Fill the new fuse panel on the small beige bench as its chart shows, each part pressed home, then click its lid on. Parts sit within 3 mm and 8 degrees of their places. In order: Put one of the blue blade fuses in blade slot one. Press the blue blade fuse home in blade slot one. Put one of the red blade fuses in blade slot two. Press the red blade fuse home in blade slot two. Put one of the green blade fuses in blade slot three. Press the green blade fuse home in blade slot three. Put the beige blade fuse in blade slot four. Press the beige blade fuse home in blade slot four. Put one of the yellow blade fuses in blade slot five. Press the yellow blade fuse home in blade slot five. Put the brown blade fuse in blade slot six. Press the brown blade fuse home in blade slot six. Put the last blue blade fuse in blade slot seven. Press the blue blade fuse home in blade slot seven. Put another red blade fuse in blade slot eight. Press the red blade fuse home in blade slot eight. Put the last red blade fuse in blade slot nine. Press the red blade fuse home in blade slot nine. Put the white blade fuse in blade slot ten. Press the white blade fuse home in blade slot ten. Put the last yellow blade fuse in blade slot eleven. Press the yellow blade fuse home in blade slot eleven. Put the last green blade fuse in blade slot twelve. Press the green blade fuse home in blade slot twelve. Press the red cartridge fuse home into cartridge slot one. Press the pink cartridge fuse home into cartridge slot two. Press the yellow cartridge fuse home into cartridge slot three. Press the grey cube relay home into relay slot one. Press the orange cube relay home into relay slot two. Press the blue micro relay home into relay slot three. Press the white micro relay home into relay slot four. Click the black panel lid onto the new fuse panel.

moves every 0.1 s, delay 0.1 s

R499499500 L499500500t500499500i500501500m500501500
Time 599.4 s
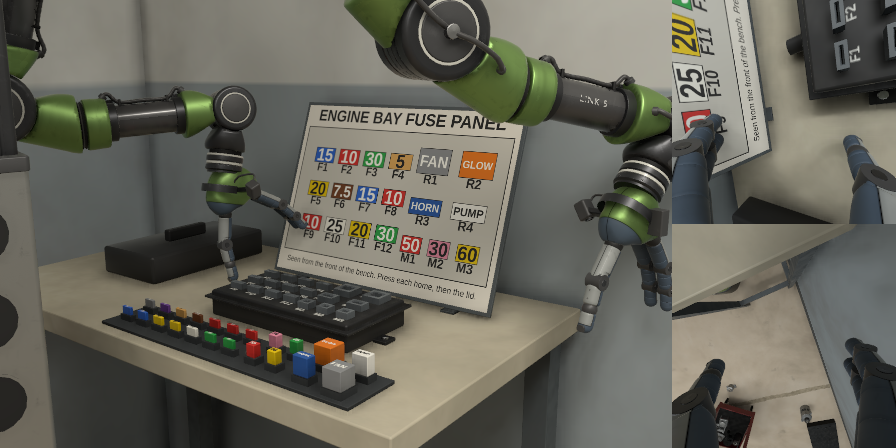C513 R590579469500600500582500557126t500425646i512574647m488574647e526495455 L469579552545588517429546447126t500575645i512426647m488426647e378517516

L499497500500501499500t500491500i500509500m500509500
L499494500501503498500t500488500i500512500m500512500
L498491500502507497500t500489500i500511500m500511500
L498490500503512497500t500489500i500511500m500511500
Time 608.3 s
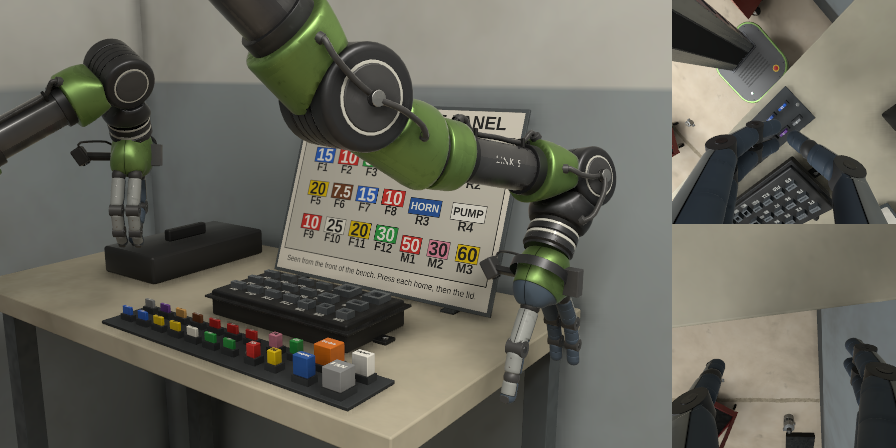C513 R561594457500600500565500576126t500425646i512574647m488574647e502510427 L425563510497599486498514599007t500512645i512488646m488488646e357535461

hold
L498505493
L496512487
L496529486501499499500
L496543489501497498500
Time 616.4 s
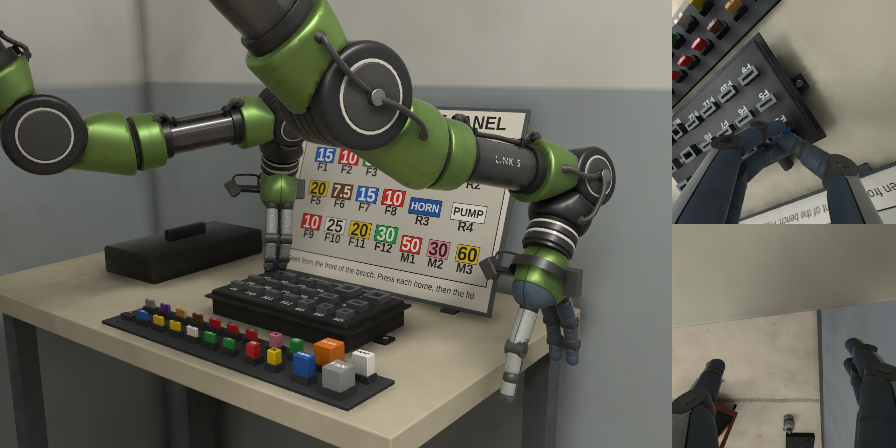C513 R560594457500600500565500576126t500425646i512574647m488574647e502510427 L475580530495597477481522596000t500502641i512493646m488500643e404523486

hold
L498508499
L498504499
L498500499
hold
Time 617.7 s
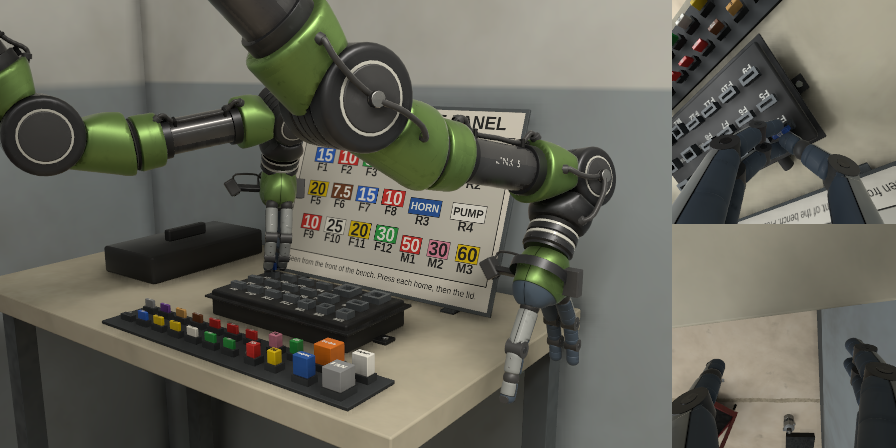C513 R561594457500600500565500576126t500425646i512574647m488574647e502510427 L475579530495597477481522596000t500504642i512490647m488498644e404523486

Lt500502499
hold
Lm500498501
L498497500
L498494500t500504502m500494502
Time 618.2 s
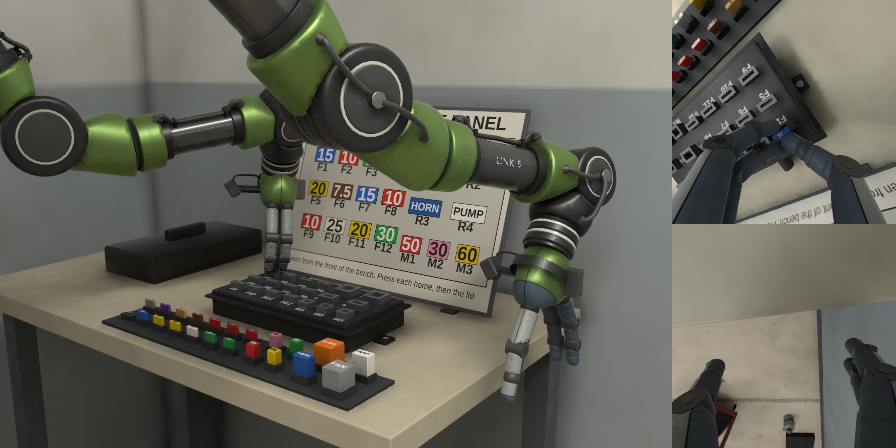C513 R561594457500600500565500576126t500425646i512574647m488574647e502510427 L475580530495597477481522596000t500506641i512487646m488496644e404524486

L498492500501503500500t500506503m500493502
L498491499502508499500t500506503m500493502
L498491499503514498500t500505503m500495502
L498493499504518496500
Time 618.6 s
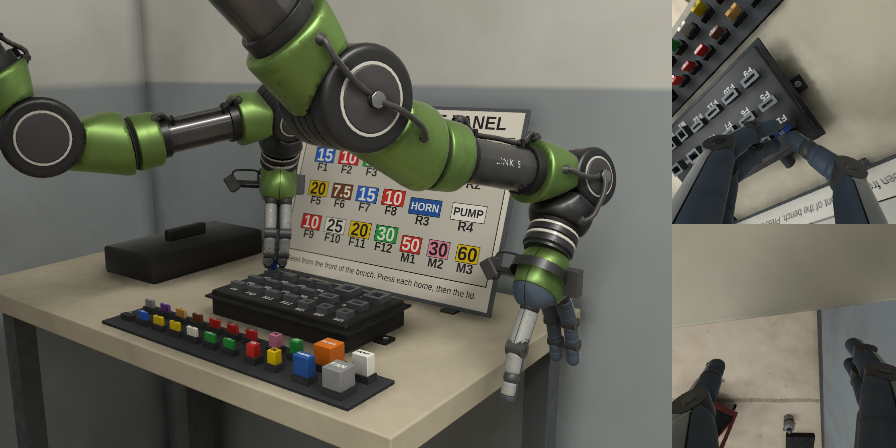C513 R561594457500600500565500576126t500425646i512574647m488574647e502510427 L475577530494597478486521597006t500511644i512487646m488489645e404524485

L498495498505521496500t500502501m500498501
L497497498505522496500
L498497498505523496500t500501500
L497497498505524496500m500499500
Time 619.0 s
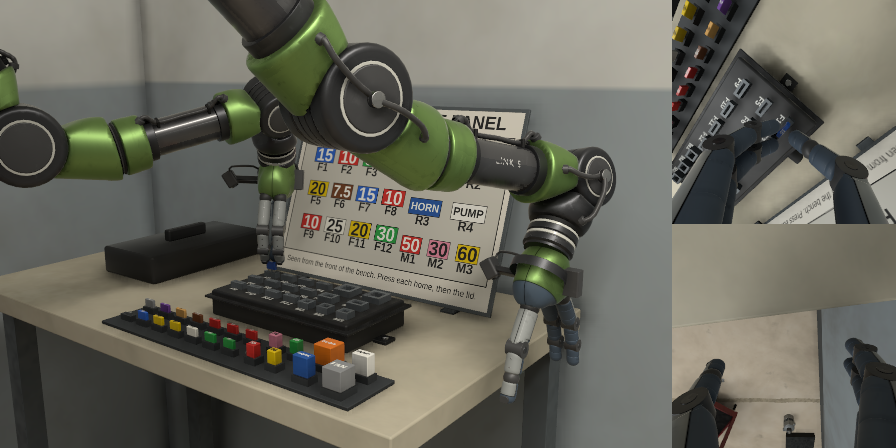C513 R561594457500600500565500576126t500425646i512574647m488574647e502510427 L474576530494599486513515598010t500514645i512487646m488487646e398527482

L498496498505524495500
L497497498506524495500
L497497498506523495500
L497497498506522496500
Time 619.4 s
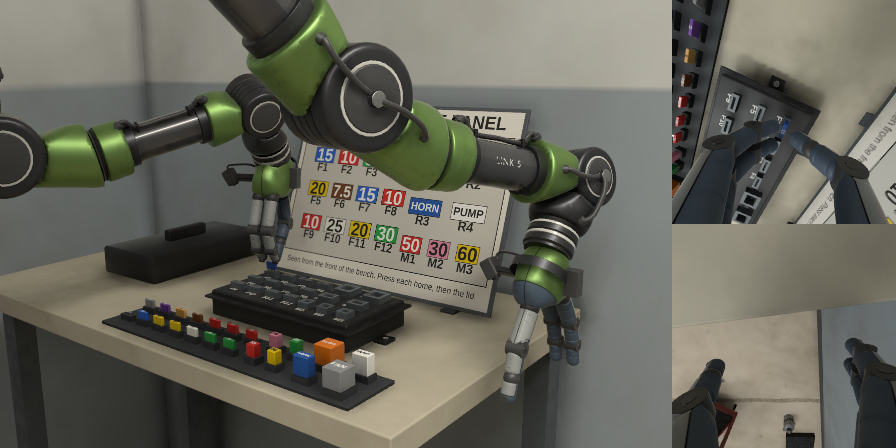C513 R561594457500600500565500576126t500425646i512574647m488574647e502510427 L474575529496600493537508592011t500514645i512487646m488487646e394529479

L497497498505520496500
L497497498504519496500
L497497499503515497500
hold
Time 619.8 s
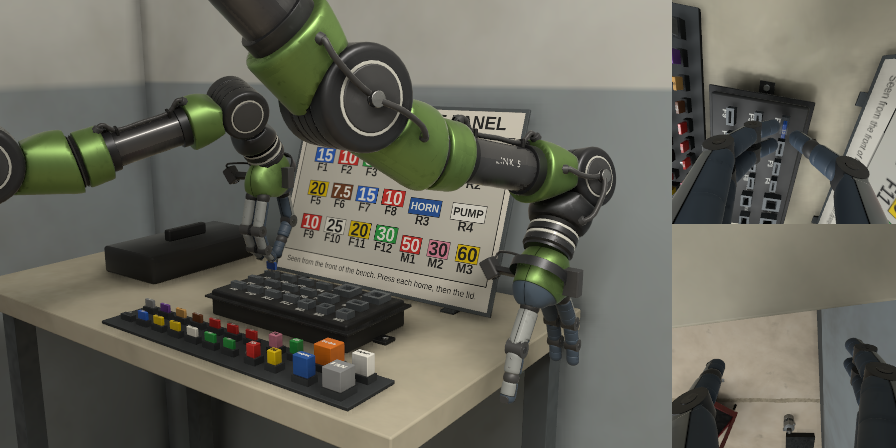C513 R561594457500600500565500576126t500425646i512574647m488574647e502510427 L473574529500600500560501580011t500514645i512487646m488487647e387532476

hold
hold
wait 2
L498500499t500496500i500504500m500505500
L498501498
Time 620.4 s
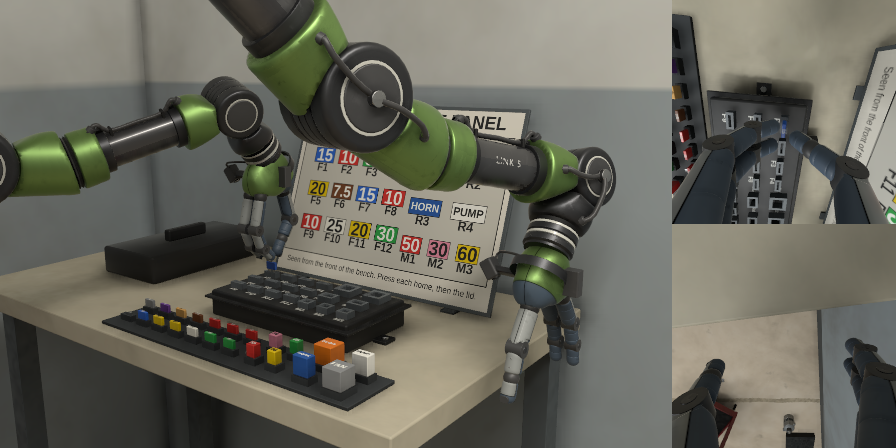C513 R561594457500600500565500576126t500425646i512574647m488574647e502510427 L473574529500600500562500578011t500514645i512487646m488487647e386532476

L498503498t500496500
L498504499t500495500i500504500m500505500
L498504500i500504500m500505500
L499504500t500495500
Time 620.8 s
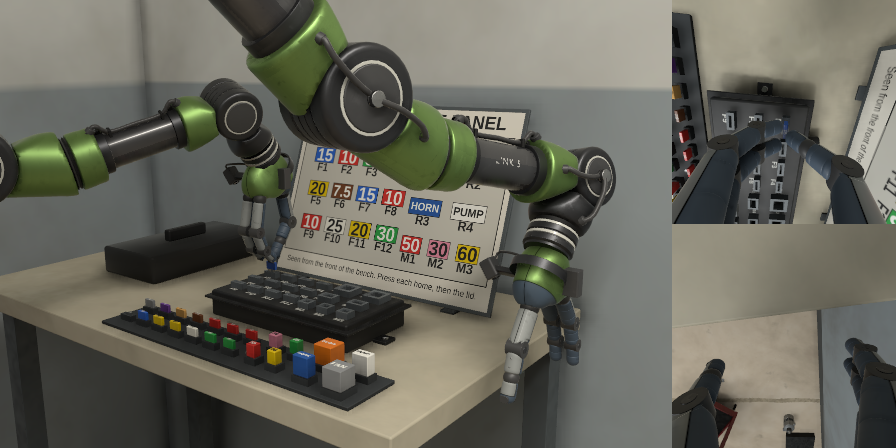C513 R561594457500600500565500576126t500425646i512574647m488574647e502510427 L473575529500600500562500578000t500509645i512491646m488492647e386532476

L499503500i500504500m500503500
L499504500t500494498i500504499m500505498
L498504500t500486492i500511495m500512494
L498505500t500477486i500517491m500519490
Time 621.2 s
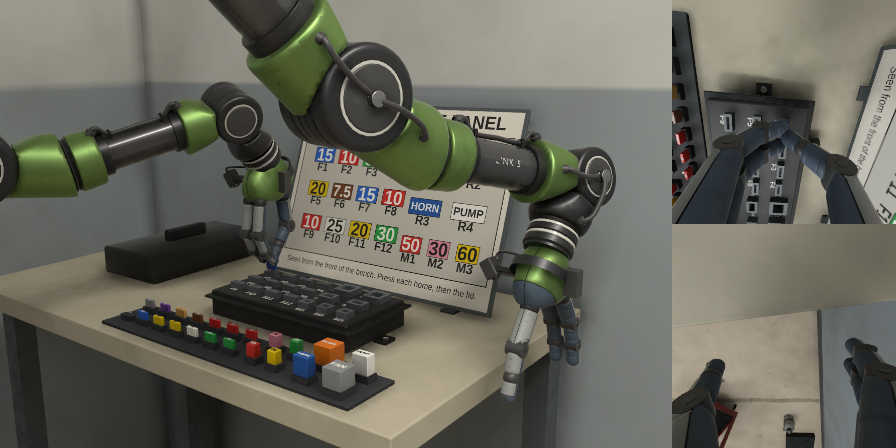C513 R560594457500600500565500576126t500425646i512574647m488574647e502510427 L473576529500600500562499578000t500505645i512495646m488495647e386532476

L497506499t500477485i500518490m500520489
L497507499t500478486m500519490
L497508499
L497509499
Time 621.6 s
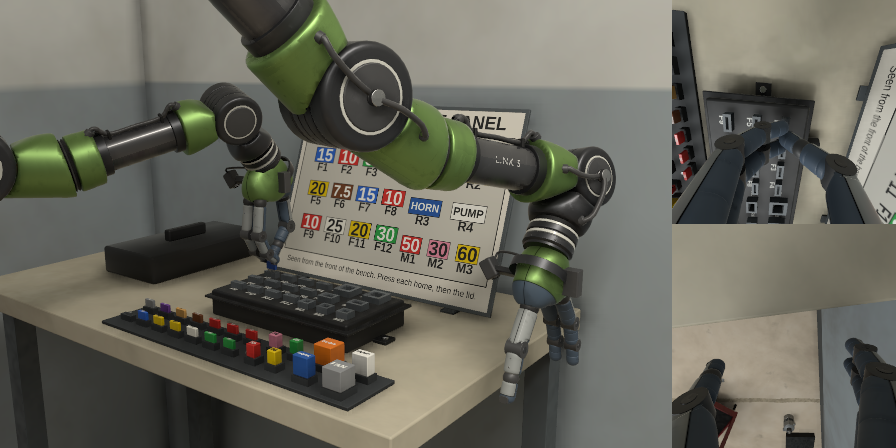C513 R560594457500600500565500576126t500425646i512574647m488574647e502510427 L473576529501600501562499578000t500503644i512496645m488496646e386532476

hold
hold
L497510499
L497511499
L496512499
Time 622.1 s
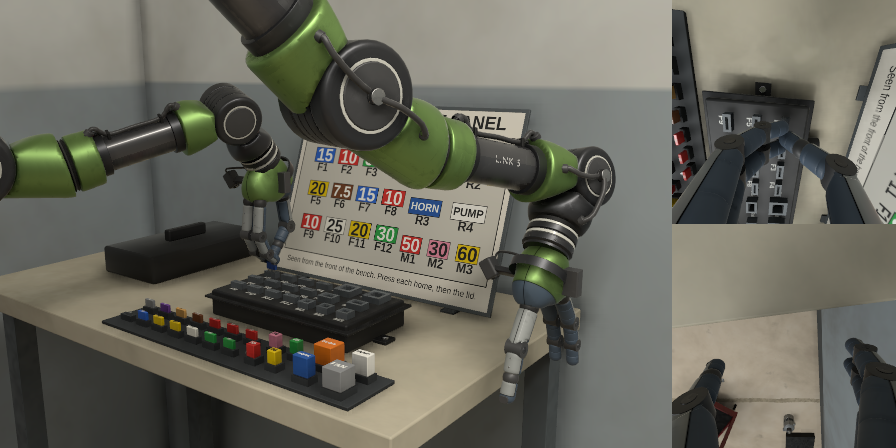C513 R560594457500600500565500576126t500425646i512574647m488574647e502509427 L473576529501600501562499578000t500503644i512496645m488496646e386532476

L496513499
L496514499
hold
L496512499
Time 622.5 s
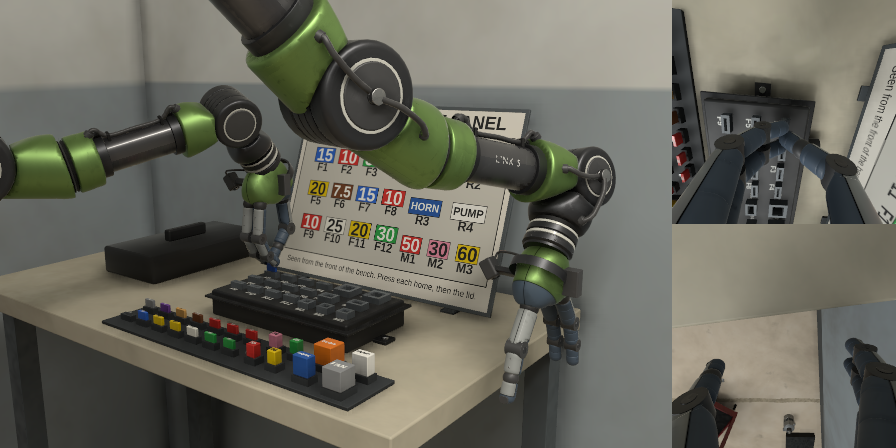C513 R560594457500600500565500576126t500425646i512574647m488574647e503509427 L473577529501600501562499578000t500503644i512496645m488497646e386532476

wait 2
L497508499
L497505499
L497501500
L498498500
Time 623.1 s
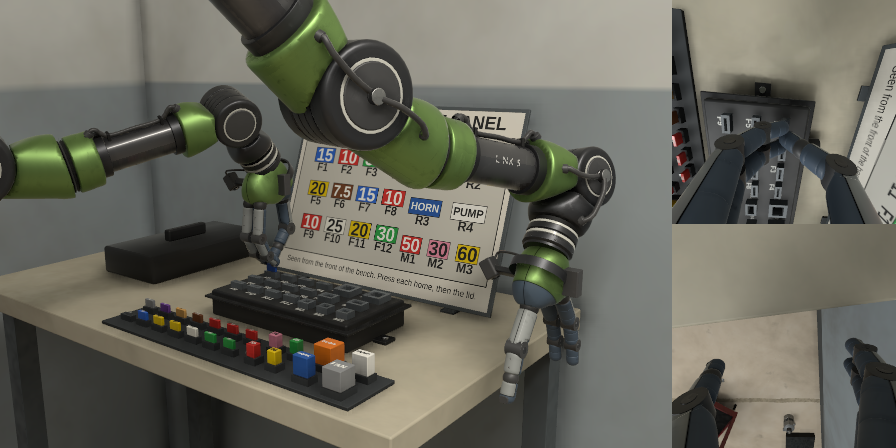C513 R560594457500600500565500576126t500425646i512574647m488574647e503509427 L473577529501600501562499578000t500504644i512496645m488497646e386532476

L498494500
L498491500i500517491
L498490500t500485491i500511494m500512493
L499489500t500500498i500499499m500500498
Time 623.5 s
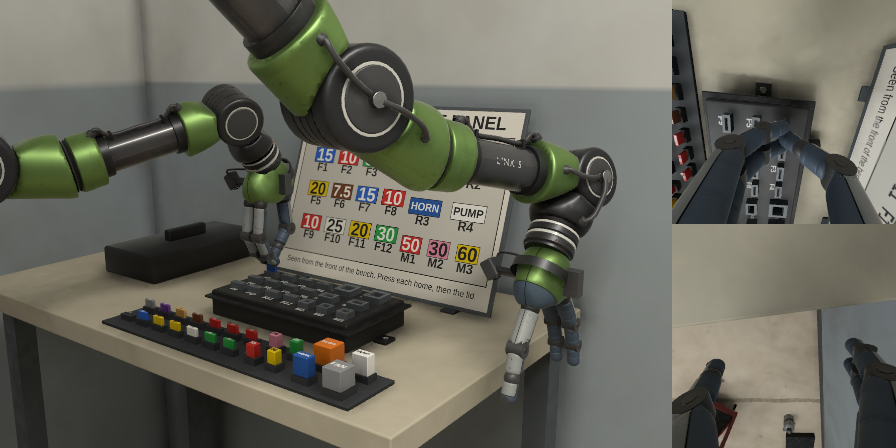C513 R561594457500600500565500576126t500425646i512574647m488574647e502510427 L473576529500600500562500578000t500501643i512498645m488498645e386532476

Lt500513503i500490502m500489501
Lt500513503i500490502m500489502
Lm500491502
hold
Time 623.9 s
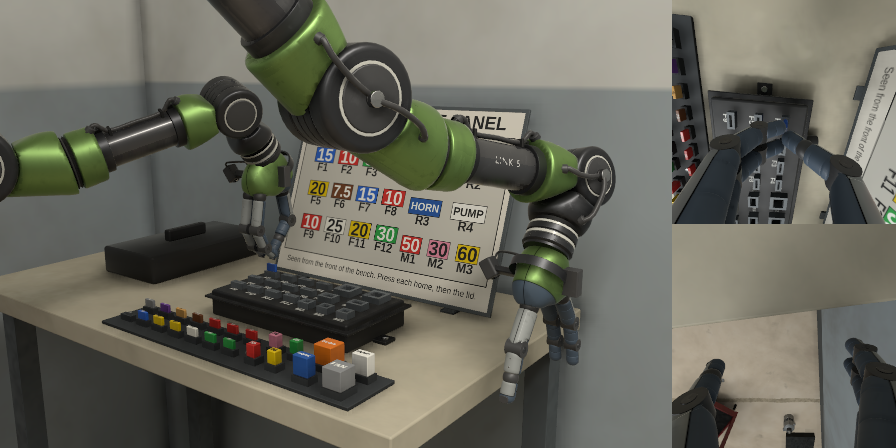C513 R560594457500600500565500576126t500425646i512574647m488574647e502510427 L473574529500600500562500578005t500511645i512490646m488489646e386532476

hold
hold
hold
L496500494
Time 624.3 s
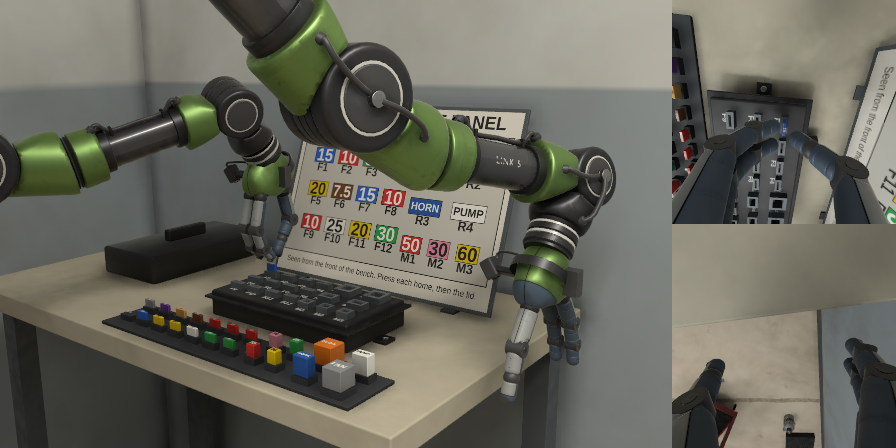C513 R561594457500600500565500576126t500425646i512574647m488574647e502510427 L473574529500600500562500578010t500514645i512487647m488487647e386532476

L493500487
L489500475499495500500
L485499465498489501500m500501500
L482499458497483501500t500497499i500503499m500503499
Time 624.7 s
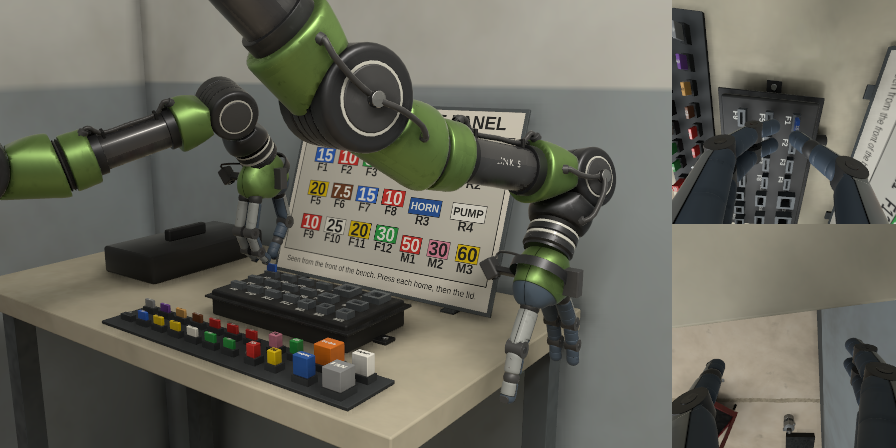C513 R561594457500600500565500576126t500425646i512574647m488574647e502510427 L471574522500600499558501581010t500514645i512487647m488487647e383533473

L480499454497480501500t500498500i500501500m500501500
L479499452497478501500t500497499i500502499m500502499
L479500452496477501500t500495498i500504498m500504498
L480502453496476501500t500500501i500500501m500500501
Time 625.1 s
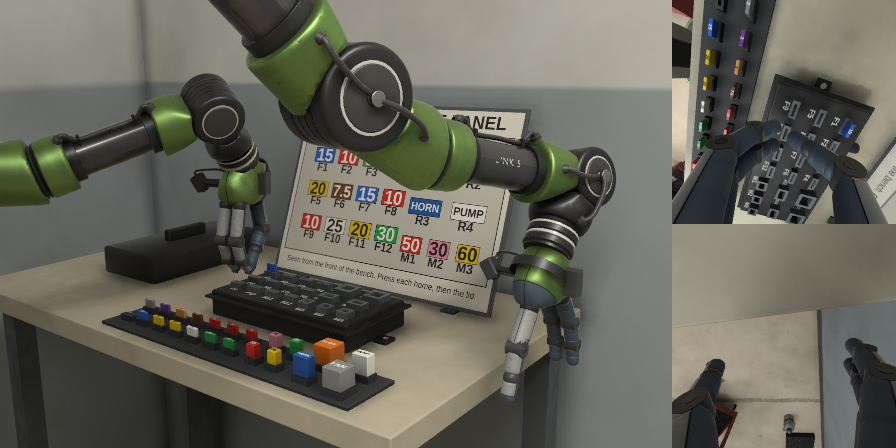C513 R560594457500600500565500576126t500425646i512574647m488574647e502510427 L465574506500600496537504593005t500511644i512489646m488489646e377534468

L481506455496476501500i500499501m500499501
L484514463496476502500
L487520472496477502500
L492522484496479501500
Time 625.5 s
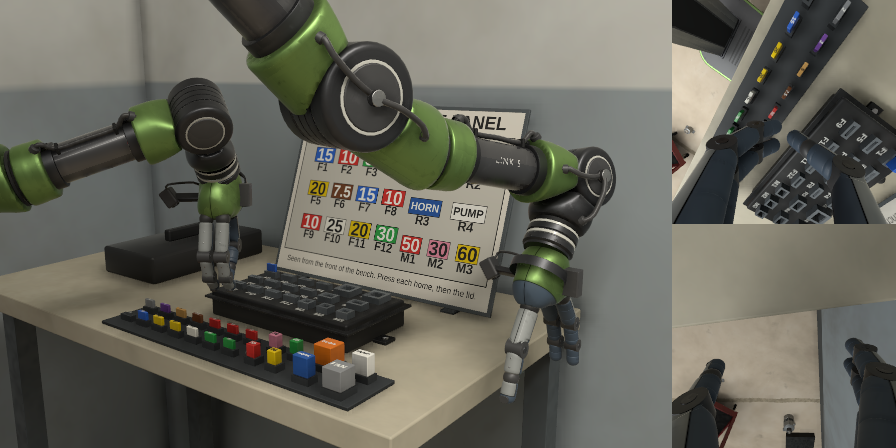C513 R560594457500600500565500576126t500425646i512574647m488574647e502510427 L460577493500600491510508599007t500512646i512489647m488489647e374535466

L495520492496481501500
L498515497
L498509499
L499504499500498500500
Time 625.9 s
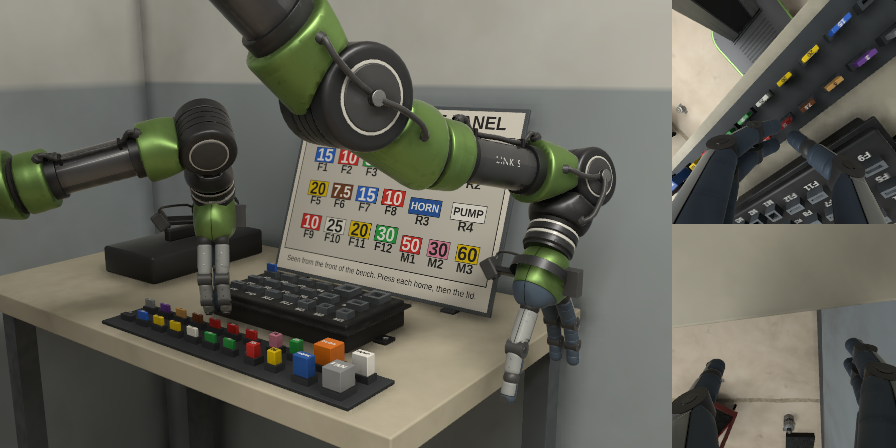C513 R561594457500600500565500576126t500425646i512574647m488574647e502510427 L459583491501599488494512599007t500512646i512489647m488489647e374535466

hold
hold
hold
hold
L499503500
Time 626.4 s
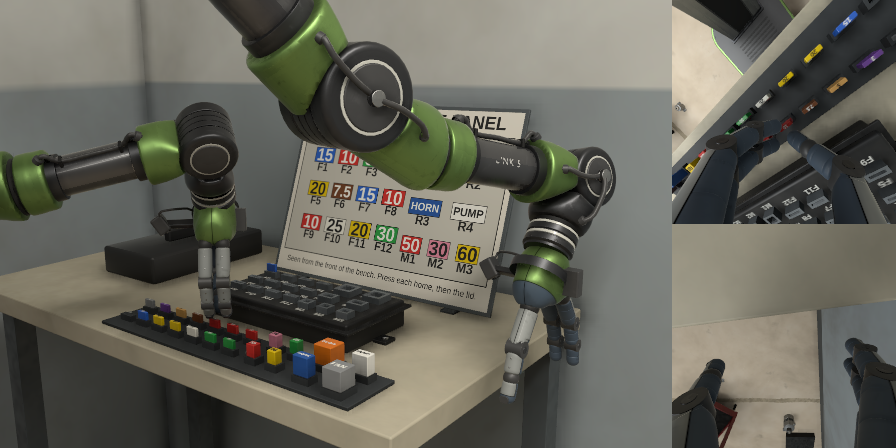C513 R560594457500600500565500576126t500425646i512574647m488574647e502510427 L459584491501599488493512599007t500512646i512489647m488489647e374535466

L499507500
L498509500
L498509500
L498508500
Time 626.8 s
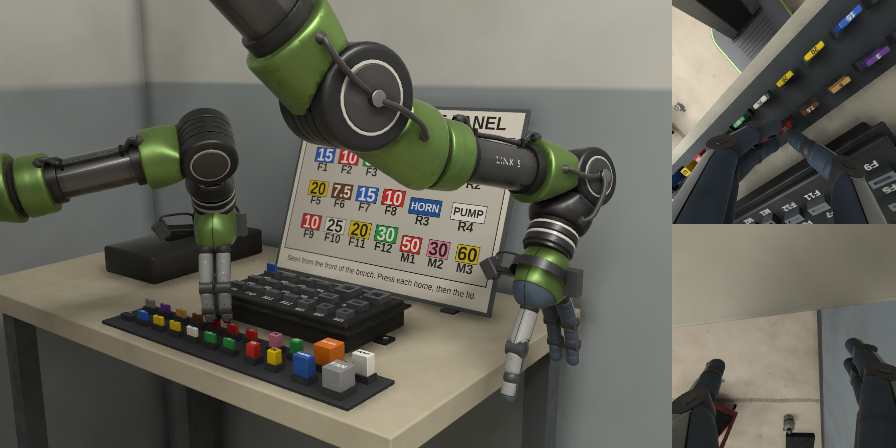C513 R561594457500600500565500576126t500425646i512574647m488574647e502510427 L459586491501599488493512599007t500512646i512489647m488489647e374535466

hold
L499503499
hold
Lm500497501
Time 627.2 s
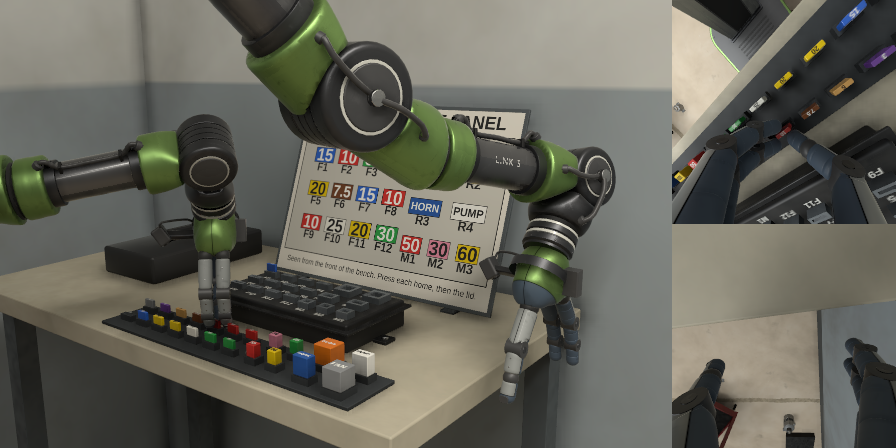C513 R560594457500600500565500576126t500425646i512574647m488574647e502510427 L458587491501599488493512599006t500512646i512489647m488491646e374535466

Lt500495500i500504500m500502501
Lt500494500i500505500m500503501
Lt500494500i500505500m500503501
Lt500498499m500501500
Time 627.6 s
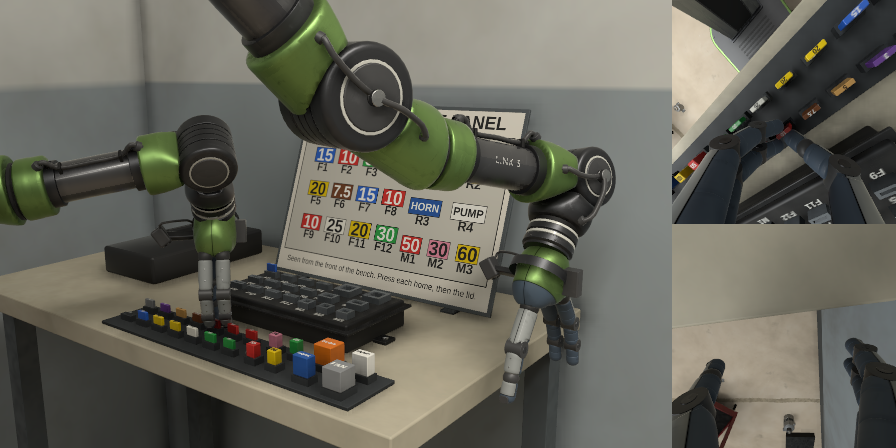C513 R560594457500600500565500576126t500425646i512574647m488574647e502510427 L459588491501599488493512599000t500508646i512492647m488494646e374535466

Lt500496498i500503498m500501499
Lt500495497i500504498m500502499
Lt500496498i500503498m500501499
Lm500501500
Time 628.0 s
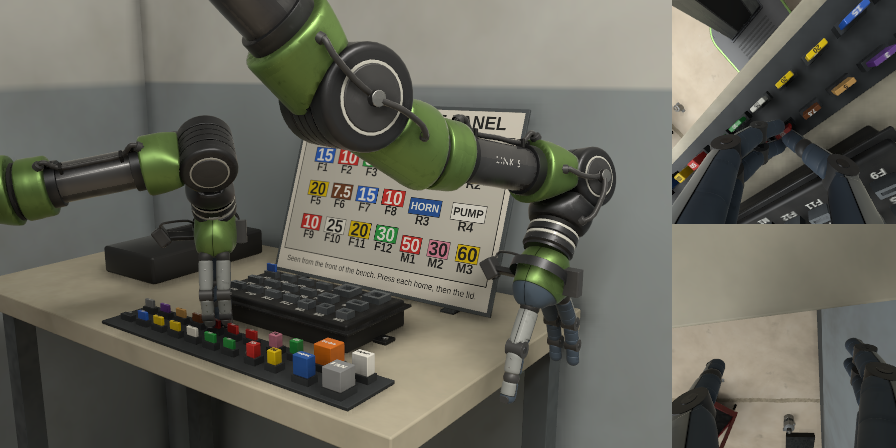C513 R561594457500600500565500576126t500425646i512574647m488574647e502510427 L459588491501599488493512599000t500507645i512492647m488495646e374535466

Li500504499
Lt500497499
hold
hold
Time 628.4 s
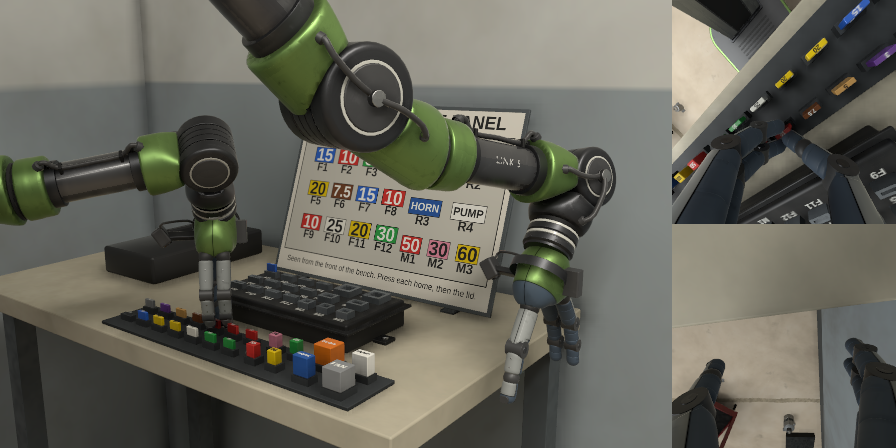C513 R561594457500600500565500576126t500425646i512574647m488574647e502510427 L459588491501599488493512599000t500507645i512492647m488495646e374535466

L499490500t500494497i500506497m500503498
L499479501t500489495i500510496m500506497
L503466506t500487494i500511495m500508497
L507460512i500511495m500507497
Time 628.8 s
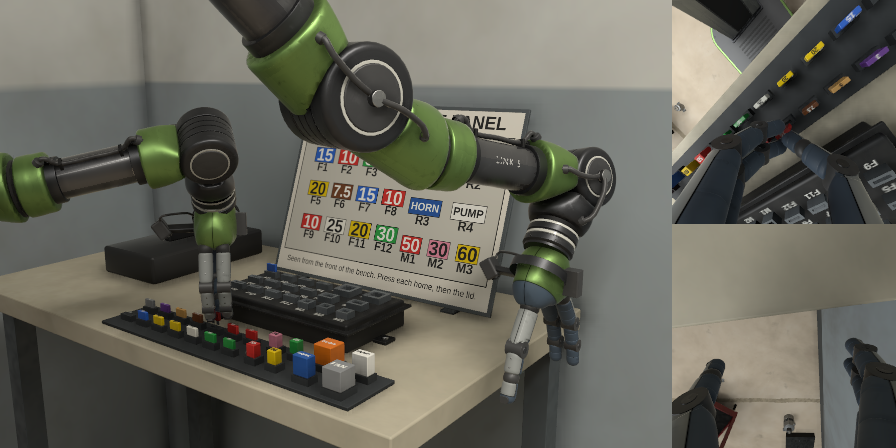C513 R561594457500600500565500576126t500425646i512574647m488574647e502510427 L459582491501599489493512599000t500505645i512492647m488497645e375535466

L517466525498498501500t500489495i500512495
L525477537497497502500
L532489547496496503500
L536495553496496504500
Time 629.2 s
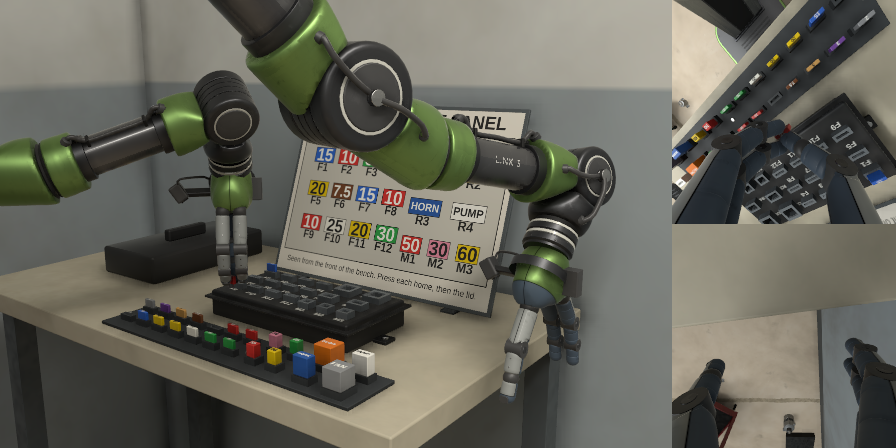C513 R560594457500600500565500576126t500425646i512574647m488574647e502510427 L466573502500599486490514599000t500505645i512492647m488498645e386532470

L537498555496495504500
L536499554496495503500t500487493i500514493m500508496
L530502545496495503500t500484492i500517492m500510495
L523506535497496502500t500481489i500519490m500512493
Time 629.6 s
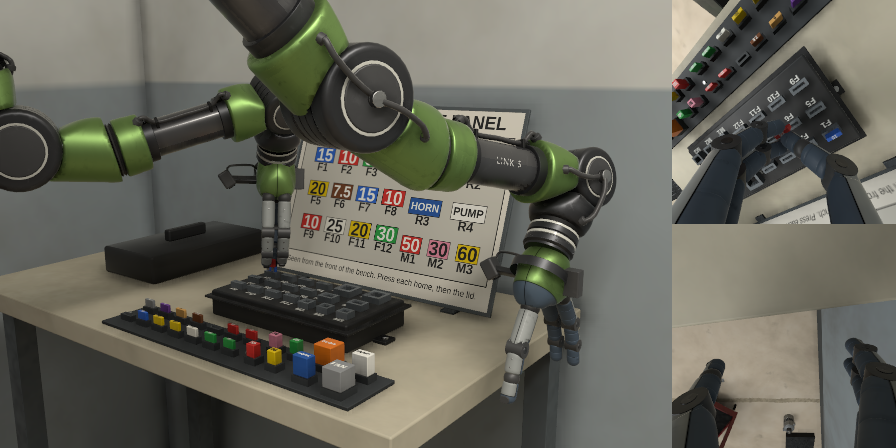C513 R561594457500600500565500576126t500425646i512574647m488574647e502510427 L479574519496598480484519597000t500505644i512493646m488498645e404525481

L513508521498497502500t500479487i500521489m500514492
L506508510t500477486i500523487m500515491
L501505503t500479487i500522488m500514492
Lt500485492i500518491m500510495
